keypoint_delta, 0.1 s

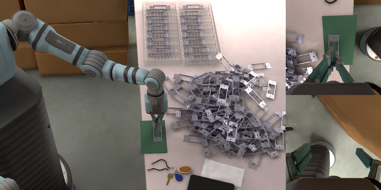R -422 1429 702, 0 100 0, -67 0 -74, 120. L 44 1381 1099, 5 99 -11, -100 5 -3, 0. Camera 1420, -1 74 67, 100 1 0

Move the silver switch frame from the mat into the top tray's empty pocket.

R500500500 L500501500495500499504500499
